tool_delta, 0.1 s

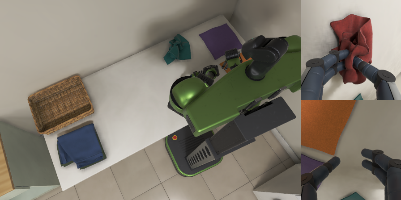R 520 1419 825, 0 100 0, -52 0 -85, 39, tips 0 -28 145, 12 27 147, -12 27 147. L 224 1511 715, -54 84 -7, -83 -55 -12, 1, tips 0 7 144, 12 -10 146, -12 -12 145. Base. Camera 1560, -3 93 36, 100 3 0

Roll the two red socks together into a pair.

R500501500500500500501t500500500i500500500m500500500 L501501501500500500499t500473483i500526487m500519491 B500500500
